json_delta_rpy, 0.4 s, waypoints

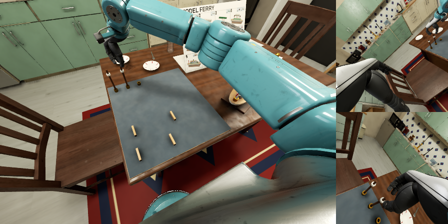R 710 -45 154, 0 0 -100, 94 34 0, 27, tips 15 26 125, 24 68 126, 6 68 125. L 417 380 400, 0 0 -100, -100 0 0, 96, tips 15 12 123, 21 -106 124, 4 -106 125. Base. Head -26 54. Camera 203 -32 439, 52 -25 -81, -43 -90 0

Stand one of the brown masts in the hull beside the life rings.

{"right": {"position": {"x": -0.3, "y": -0.6, "z": -24.5}, "thumb": {"thumb_x": -0.2, "thumb_y": -0.4, "thumb_z": 0.0}, "index": {"index_x": 0.0, "index_y": -0.1, "index_z": 0.0}, "middle": {"middle_x": 0.0, "middle_y": 0.4, "middle_z": 0.0}}, "left": {"position": {"x": 0.1, "y": 0.0, "z": 0.2}}, "head": {"pan": 0.1, "tilt": 0.0}}
